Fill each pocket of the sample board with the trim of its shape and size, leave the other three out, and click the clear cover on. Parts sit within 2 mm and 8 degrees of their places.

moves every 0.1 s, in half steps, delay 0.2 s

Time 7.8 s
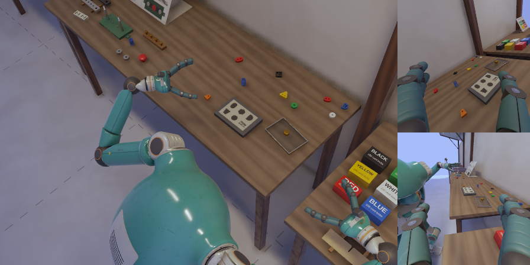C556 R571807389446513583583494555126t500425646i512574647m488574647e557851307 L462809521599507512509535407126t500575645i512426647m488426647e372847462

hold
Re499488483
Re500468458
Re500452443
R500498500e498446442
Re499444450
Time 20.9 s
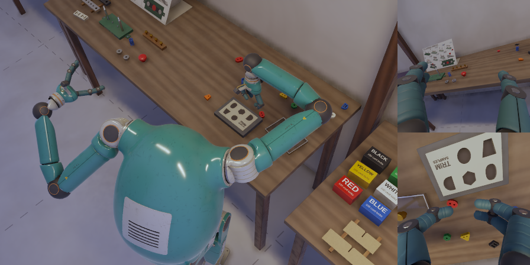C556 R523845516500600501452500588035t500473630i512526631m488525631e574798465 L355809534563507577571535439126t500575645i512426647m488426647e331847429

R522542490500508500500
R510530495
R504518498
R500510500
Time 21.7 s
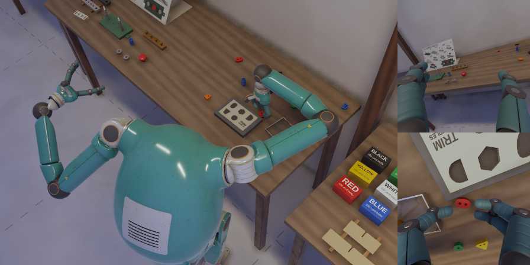C556 R531856513500600500460500592035t500473630i512526631m488525631e579803456 L355809534563507577571535439126t500575645i512426647m488426647e331847429

R500500500500500500500
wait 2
R503504499t500499500m500501500
R506508499
R506512499
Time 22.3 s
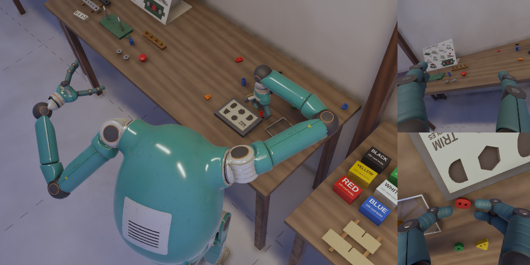C556 R531856513500600500461500592035t500473630i512526631m488525631e580803456 L355809534563507577571535439126t500575645i512426647m488426647e331847429

R503514499
R501514498
R500514500500498500500
R500510500
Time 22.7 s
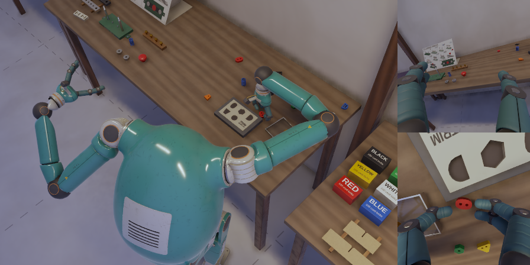C556 R532858512500600500461500592037t500472630i512526631m488526631e580804455 L355809534563507577571535439126t500575645i512426647m488426647e331847429

R500508500500500500500
hold
R500504500
hold
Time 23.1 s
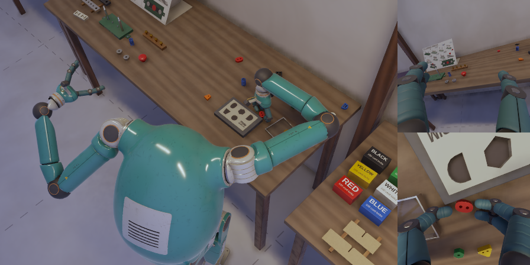C556 R532861512500600500460500592037t500472630i512526631m488526631e580805455 L355809534563507577571535439126t500575645i512426647m488426647e331847429

hold
hold
Rt500506500i500495500m500494500
hold
Ri500495500
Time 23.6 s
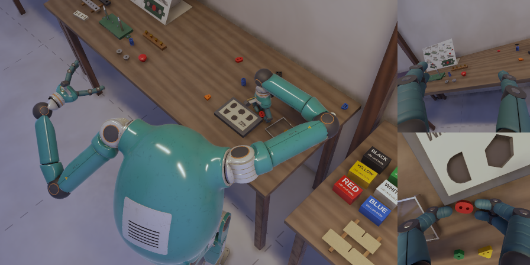C556 R532861512500600500460500592037t500472630i512526631m488526631e580805455 L355809534563507577571535439126t500575645i512426647m488426647e331847429

Rt500503500i500495500m500494499
Ri500495500m500494500
Rt500502500i500495500m500494500
Rt500499499i500499499m500500499
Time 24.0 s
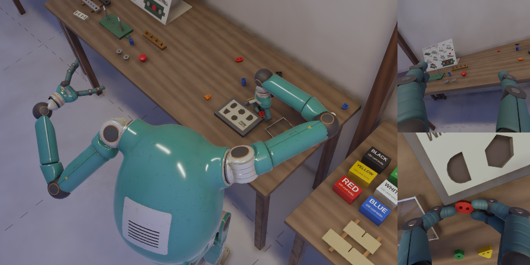C556 R532861512500600500460500592024t500478630i512520631m488519631e580805455 L355809534563507577571535439126t500575645i512426647m488426647e331847429

R500500500t500501498i500498498m500499498
Rt500503498i500497498m500498498
Rt500502499i500498499
R500498500t500503499
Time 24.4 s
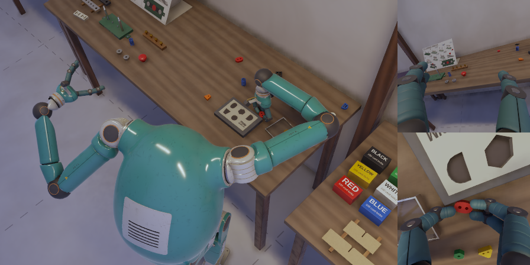C556 R532861512500600500460500592023t500478629i512518630m488517630e580805455 L355809534563507577571535439126t500575645i512426647m488426647e331847429

R500494500
R502488501
R502484501
R501482503
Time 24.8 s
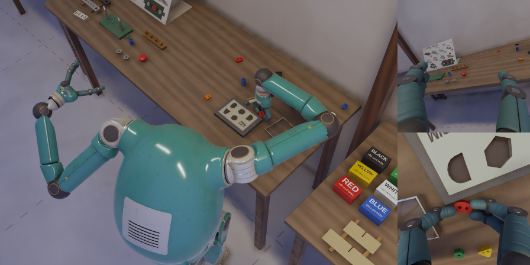C556 R532860512500600500460500592023t500478629i512518630m488517630e580805455 L355809534563507577571535439126t500575645i512426647m488426647e331847429

R502480501
R502482501i500497500
R502484501m500497499
R500488500i500497499
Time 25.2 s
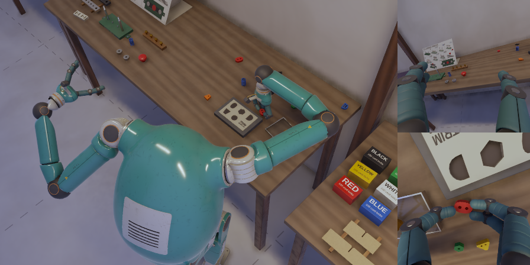C556 R532856513500600500460500592023t500478629i512518630m488517630e580803455 L355809534563507577571535439126t500575645i512426647m488426647e331847429

R500492500
hold
Rt500504498
hold
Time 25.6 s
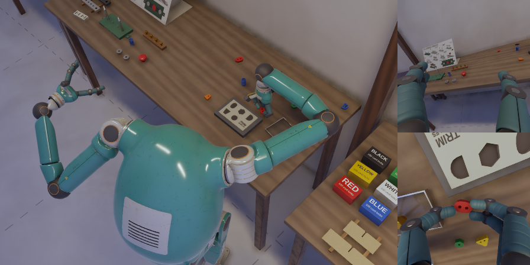C556 R532854513500600500460500592022t500478630i512518631m488516630e580802455 L355809534563507577571535439126t500575645i512426647m488426647e331847429

hold
R492482502500506500500i500496498e496486507
R482464506500516500500e489476517
R466462512500532500500
R452474517500548500500
R440486521500558500500
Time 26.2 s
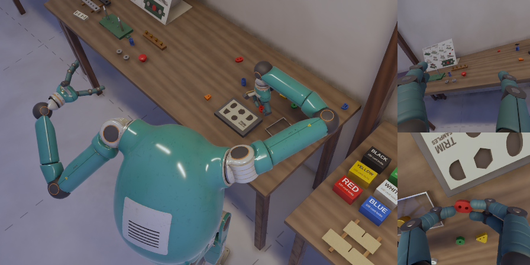C556 R530850513500600500465500594022t500478629i512518631m488516630e579800457 L355809534563507577571535439126t500575645i512426647m488426647e331847429

R434494522500562500500
R431502523500566500500
R431508523500568500500
R435518521500564500500
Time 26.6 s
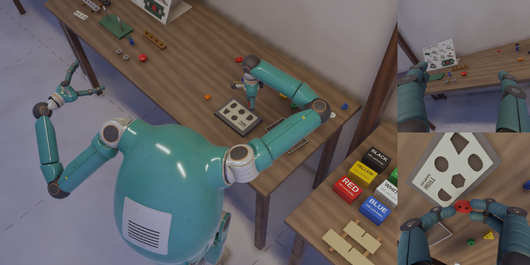C556 R518846517500600500505500600022t500478629i512518631m488516630e573798467 L355809534563507577571535439126t500575645i512426647m488426647e331847429

R443524519502556501500e467506538
R462524512502538501500e478506524
R482520506500518500500e487504513
R494514501500506500500
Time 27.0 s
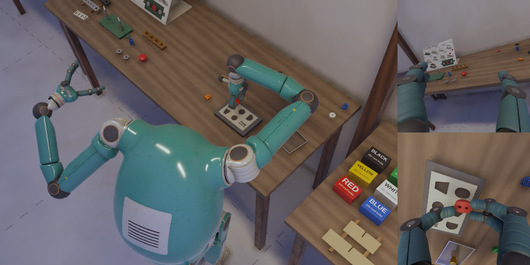C556 R504850522500600500549500587022t500478629i512518631m488516630e564799478 L355809534563507577571535439126t500575645i512426647m488426647e331847429

R497508501
R500504500
R500502500
hold
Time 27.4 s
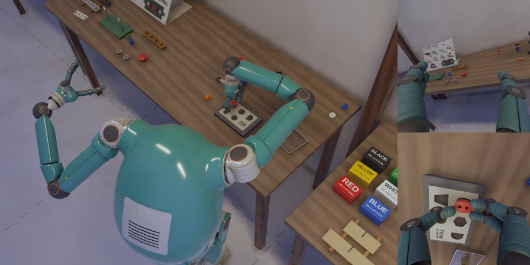C556 R502853523500600500556500583022t500478629i512518631m488516630e563800479 L355809534563507577571535439126t500575645i512426647m488426647e331847429

hold
R500500500500502500500
hold
hold
R502502501500502500500
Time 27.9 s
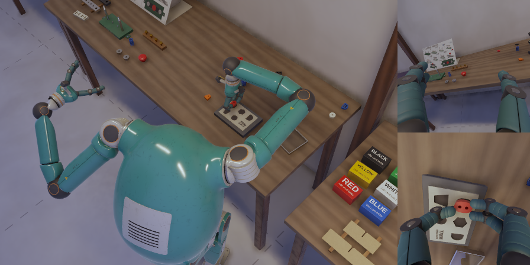C556 R502853523500600500557500583022t500478629i512518631m488516630e563801479 L355809534563507577571535439126t500575645i512426647m488426647e331847429

R501504503
R501506503500502500500
R500506500
R501506498
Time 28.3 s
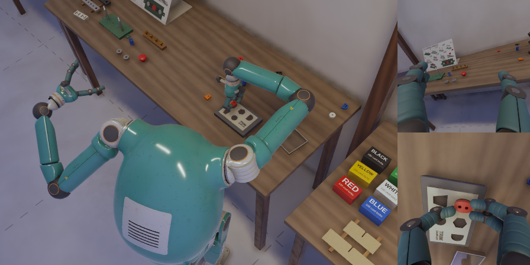C556 R502854523500600500558500582022t500478629i512518631m488516630e563801479 L355809534563507577571535439126t500575645i512426647m488426647e331847429

R501506498
R503504499
R503504499
R501504498t500502500m500498500
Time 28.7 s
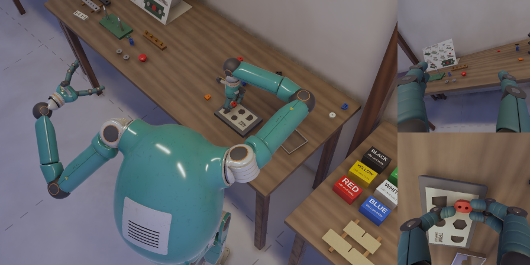C556 R502855523500600500558500582022t500478629i512518631m488516630e563801479 L355809534563507577571535439126t500575645i512426647m488426647e331847429

hold
R500502500
R499502502t500503499
hold
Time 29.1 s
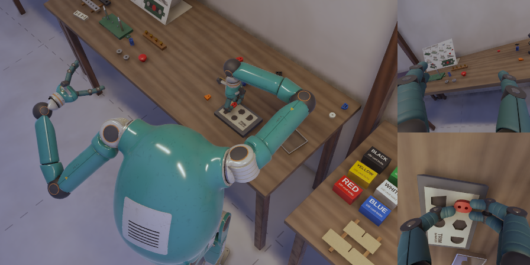C556 R503856523500600500558500582022t500477630i512518631m488516631e563802479 L355809534563507577571535439126t500575645i512426647m488426647e331847429

hold
hold
Rt500502499i500498499m500500499
R500498500t500500499i500499500m500499500
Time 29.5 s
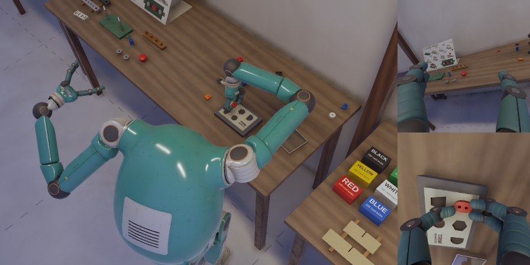C556 R502856523500600500558500582022t500477630i512518631m488516631e563802479 L355809534563507577571535439126t500575645i512426647m488426647e331847429

R500496500t500498500i500502500m500502500
R500492500t500497500i500503500m500503500
R503486499t500496500i500505500m500506500
R507478500500498500500t500499500m500506500
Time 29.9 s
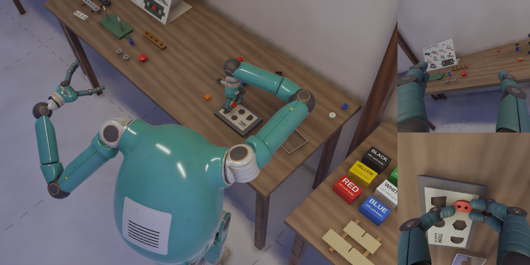C556 R502855523500600500558500582024t500477630i512518631m488516631e563802479 L355809534563507577571535439126t500575645i512426647m488426647e331847429

R519466500500492500500
R536458499500486500500
R565458498500478500500t500501500
R589462497500468500500
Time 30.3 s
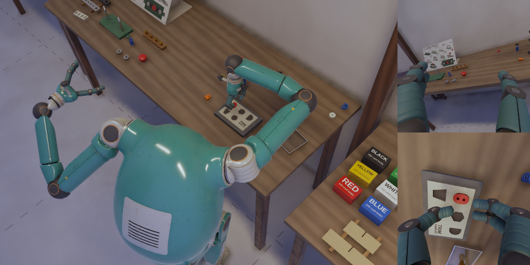C556 R505849523500600500555500584031t500475630i512523631m488522631e564799478 L355809534563507577571535439126t500575645i512426647m488426647e331847429

R607472494500462500500
R619480494500456500500
R625488493498454499500e541490434
R624492495498454499500
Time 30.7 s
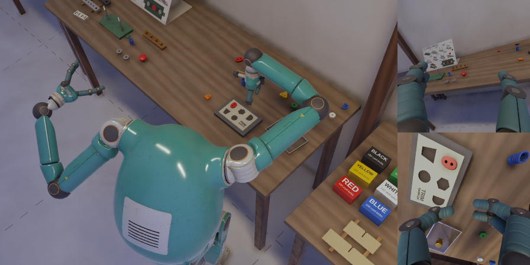C556 R525842522500600501533499594030t500475630i512523631m488523631e572796467 L355809534563507577571535439126t500575645i512426647m488426647e331847429

R624496495500454500500
R624500495500454500500
R625504493500454500500
R624506495500452500500
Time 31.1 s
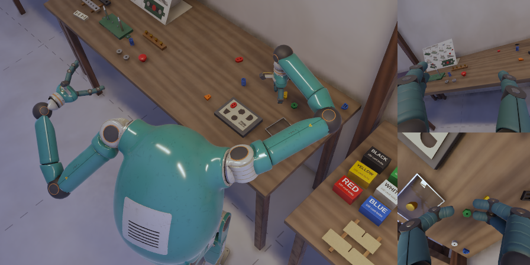C556 R552840521500600500499500600030t500475630i512523631m488523631e580796454 L355809534563507577571535439126t500575645i512426647m488426647e331847429

R625510496500452500500e508500476
R624514495501454498500e506500483
R622518494501454498500e504506493
R619524494500454500500e500508504
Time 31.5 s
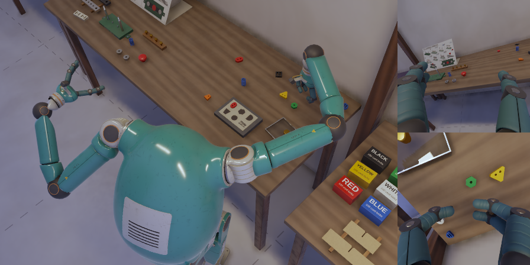C556 R579842520499600500466500594030t500475630i512523631m488523631e583796446 L355809534563507577571535439126t500575645i512426647m488426647e331847429

R613528497500456500500
R604532496501460498500
R582536497501468498500
R560538498501476498500
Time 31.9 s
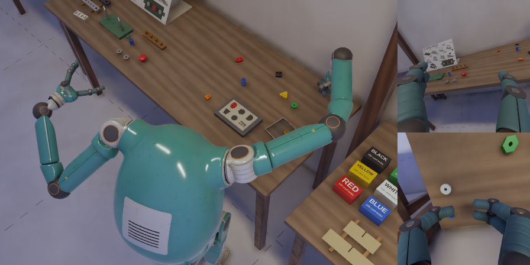C556 R605847518499600500438499578030t500475630i512523631m488523631e583798447 L355809534563507577571535439126t500575645i512426647m488426647e331847429

R536530499499484497500
R516520501499492497500
R506514501
R502508501
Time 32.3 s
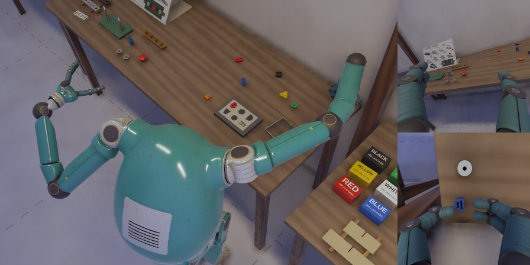C556 R616854518500600500426500568030t500475630i512523631m488523631e581802452 L355809534563507577571535439126t500575645i512426647m488426647e331847429

R500504500
hold
hold
hold
